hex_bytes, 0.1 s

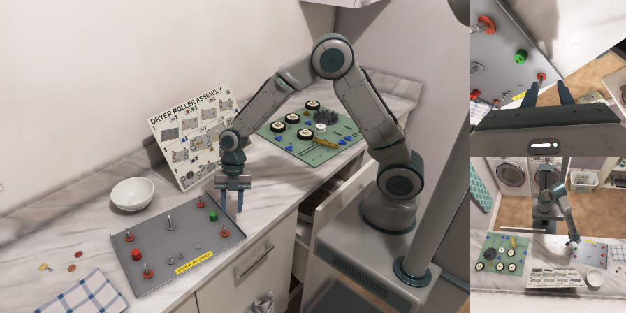R -36 732 733, -6 94 -33, 100 7 3, 39. Base. Camera 821, -2 59 81, 100 4 0

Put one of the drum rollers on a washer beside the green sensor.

8EF8AC7A27EF82D804A60800800800
